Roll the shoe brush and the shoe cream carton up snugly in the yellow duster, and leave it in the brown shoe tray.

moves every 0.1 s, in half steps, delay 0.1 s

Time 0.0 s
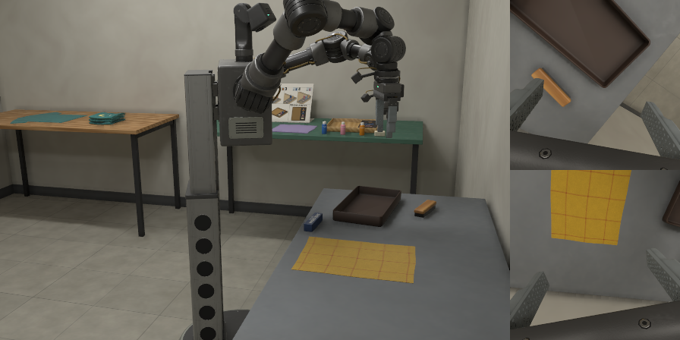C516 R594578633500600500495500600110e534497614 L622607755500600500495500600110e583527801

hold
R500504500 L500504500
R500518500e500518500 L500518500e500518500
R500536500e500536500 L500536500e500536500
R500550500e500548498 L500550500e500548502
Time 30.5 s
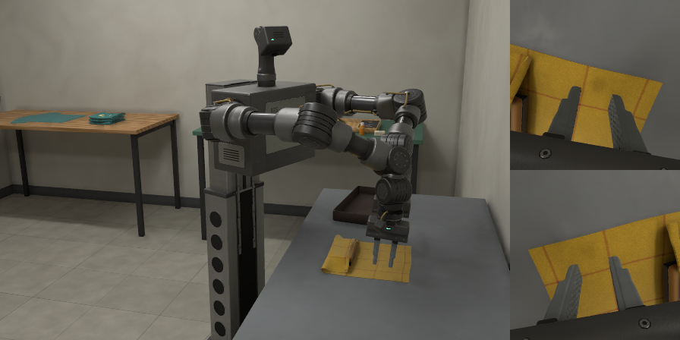C516 R593669600494600502404494528032e543571601 L607669648494600502596506472032e629573699

R562508481496498488500 L558508481496500488500
R532504489 L530504489
L510500496
hold
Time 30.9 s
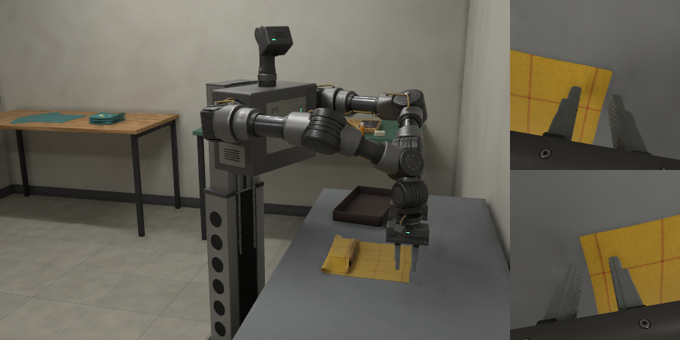C516 R604670596500600500404500528032e547574605 L618671645500600500596500472032e629573698

hold
hold
R500514500500502500500 L500516498e494504494
R500528500 L500528498500502500500
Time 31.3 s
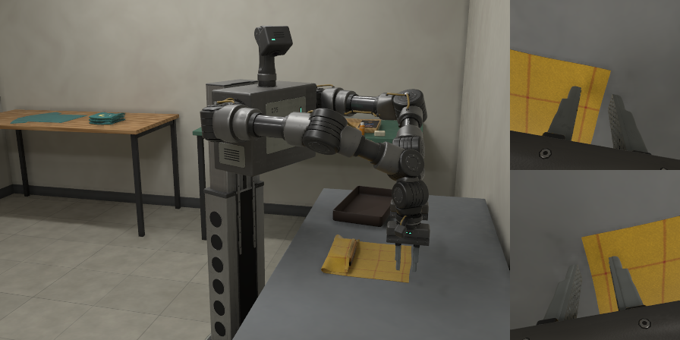C516 R604671596500600500404500528032e547574605 L618671645500600500596500472032e629574698

R500532500500502500500 L498532498
R500524500 L500524498
R498512500 L500512498
R498504502
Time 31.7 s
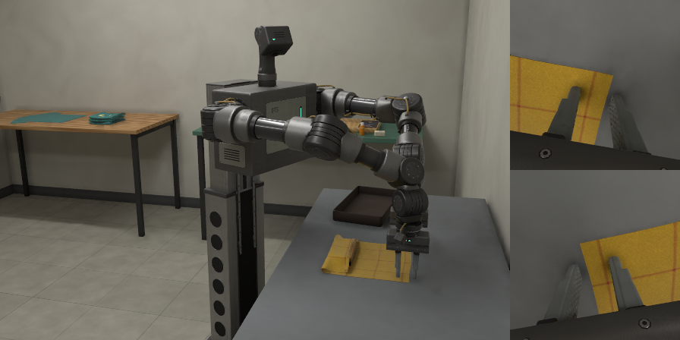C516 R604676596500600500404500529032e548578606 L618676644500600500596500471032e628577697

L500504500
hold
R500504500500500500468 L500504500500500500468
hold
hold
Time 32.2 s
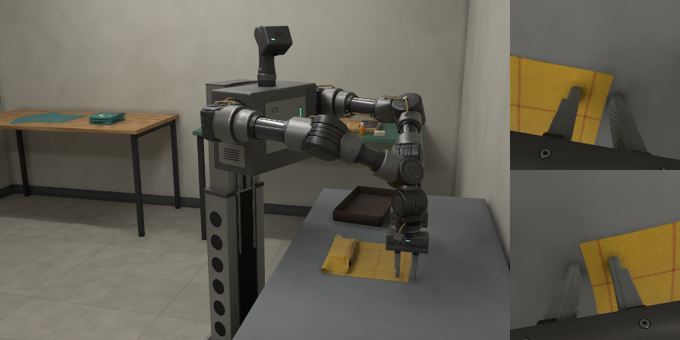C516 R603676596500600500404500529024e548578606 L618676644500600500596500471032e628577697

hold
L502504500
hold
hold
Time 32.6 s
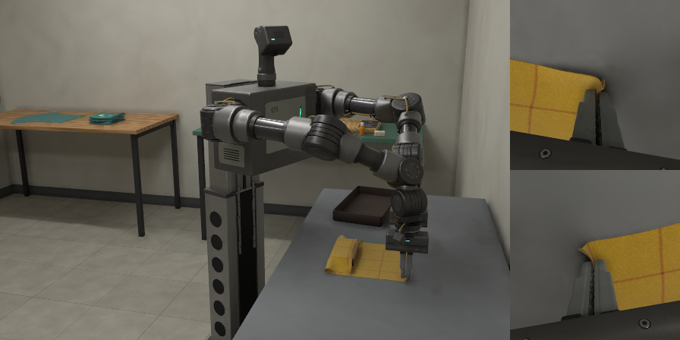C516 R603676596501600500404501529002e548578606 L617676644500600500596500471002e628577697

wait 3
R492476502 L492478504
R480448506 L482448508
R470422507 L472422509
R460414511 L462416513
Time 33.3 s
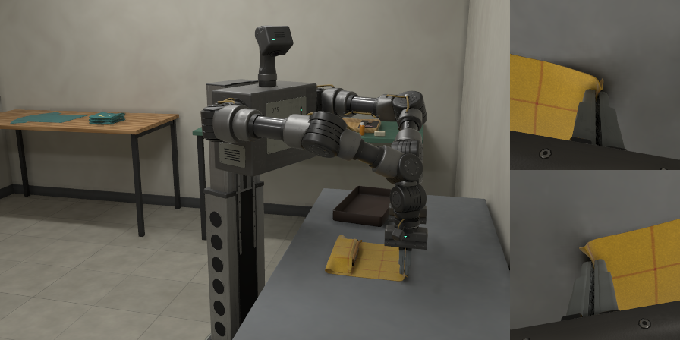C516 R601670597501600500404501529002e543570601 L615669645500600500596500471002e629571698

R452414513 L454414515e498438508
R446422515500500500500 L448422517500500498500e492440504
R438432519500500498500 L440432519e484434500
R430440520 L429442522500500496500e474434491
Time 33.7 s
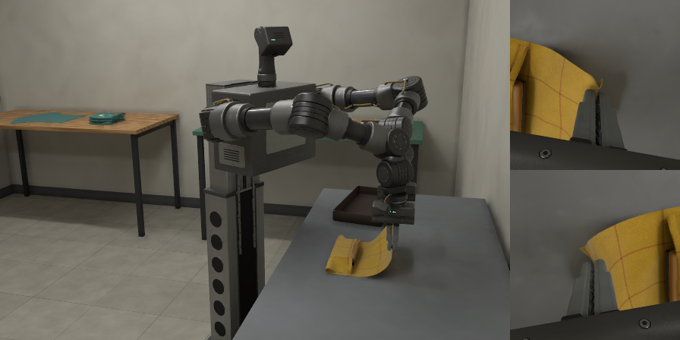C516 R591652600502600499404502529002e532557592 L605652648502600499596498471002e628558699

R419454524500500496500 L421454526500500496500e470452485
R413466524500500496500 L415466526500500496500e470468481
R411480526500500496500 L413480528500500496500e467480475
R411494526500500496500 L411494528500500496500e457488465
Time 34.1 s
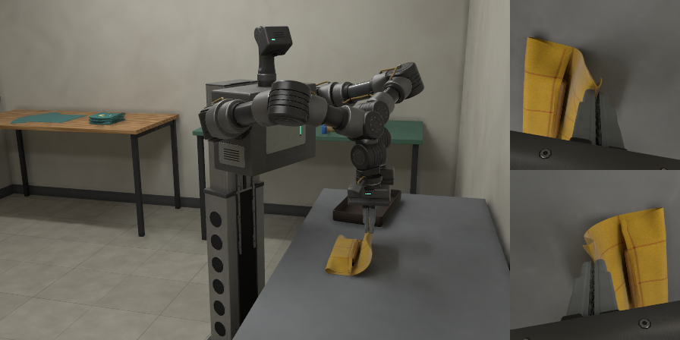C516 R574644605505600499404505529002e517550584 L589644653505600498596495471002e621549696

R411512528498500496500 L411512528500500496500
R413526526498500496500 L413526526498500496500
R419542524498500496500 L421542524498500494500
R429554522500500496500e470536479 L430554520498500494500
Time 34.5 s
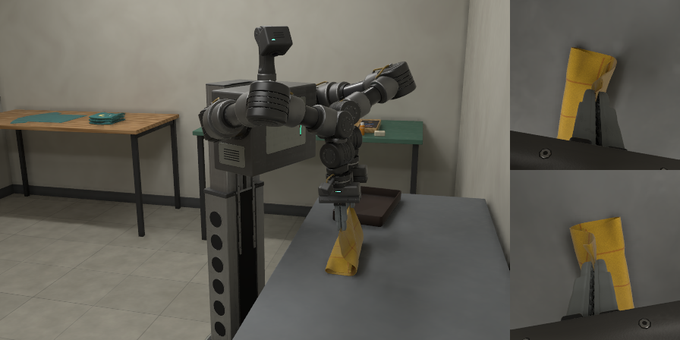C516 R556647610509600497405509529002e506553578 L570647659508600497595491472002e611552686

R438570519500500496500e478548482 L440568519
R448578515498500494500 L450576517498502496500
R464582511498500494500 L464582511498502494500
R476580507498500494500 L476580507498500494500
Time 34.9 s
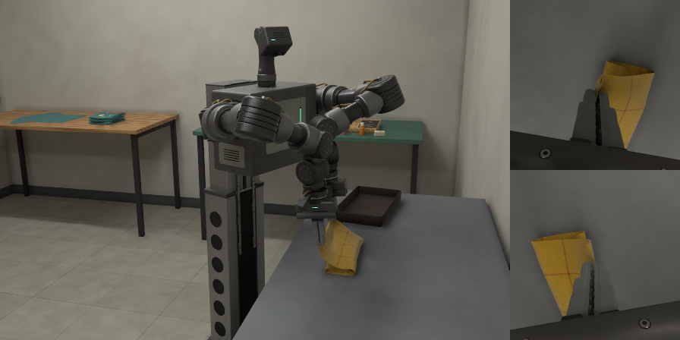C516 R544661614513599497405513529002e503565574 L559661662512599496595487471002e600564677

R492570504498500494500 L492570504498500494500
R504552500496500494514 L504552500498500494514
R506528498498500496500 L508528498498500494500
R504510500 L504510500e496518498
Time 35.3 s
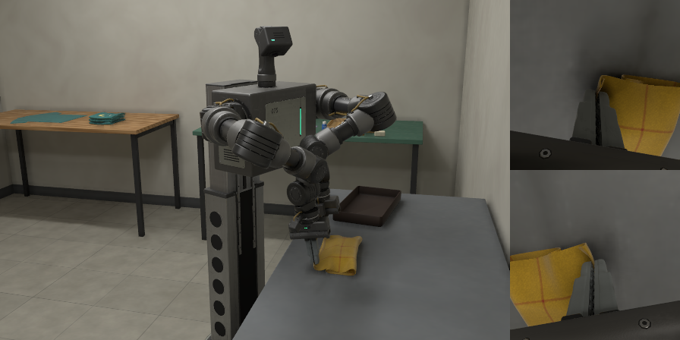C516 R543674614516599495406517529012e502576573 L557674663516599495594483471002e596574674

Le502508500
R498496500500500500508 L498496502500500502507
R486476500502500506500 L488478504502500506500
R474454493504500512506 L480456502504500512526
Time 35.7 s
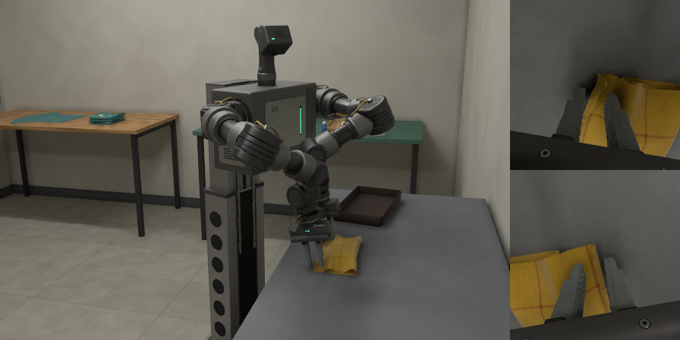C516 R543674614516599496406517529024e501575573 L557674663516599495594483471023e597574674

R485434470504500514500 L496440482504500516500
R501428444504500516500e474428501 L521438458506500518540
R520434422504500514500 L544450433506500516530
R528446411504500512500 L550468419504500512528
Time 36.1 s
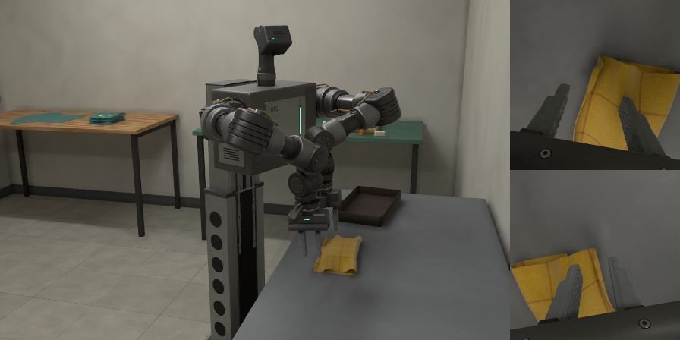C516 R541661607506600498404507529030e496562573 L558662657505600498595494471071e606566680

R534452407504500508500 L542486411502500508500e504488504
R538456405502502506500 L530498411502500504504e482498490
R544464413 L518506424e468504481
R548468419 L511510442
